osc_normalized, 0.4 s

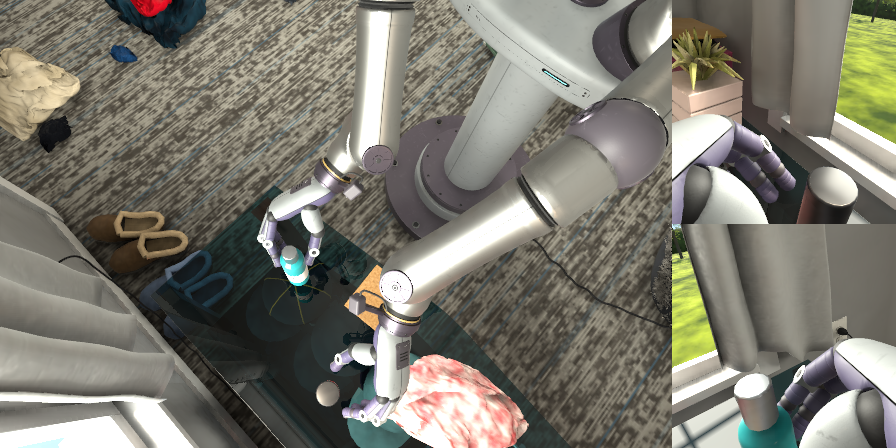R 698 -13 683, 48 49 -73, 71 -70 0, 35, tips 17 25 137, 25 77 139, 6 75 138, -14 70 134. L 777 209 652, 61 -24 -75, -37 -93 0, 56, tips 16 -15 137, 26 -88 138, 6 -88 138, -15 -88 134. Camera 781 188 1412, -23 -25 -94, -74 68 0

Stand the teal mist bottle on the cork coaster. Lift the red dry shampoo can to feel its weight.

[-0.311, 0.426, -0.018, 0.002, 0.000, 0.144, 0.63, 0.000, 0.000, 0.000, 0.000, 0.000, 0.000, 0.000, 0.000, 0.000, 0.000, 0.000, 0.000, -0.223, 0.278, 0.361, 0.000, 0.000, 0.000, -0.70, 0.000, 0.069, 0.001, 0.004, -0.067, 0.001, 0.000, -0.070, 0.001, -0.005, -0.068, 0.001]
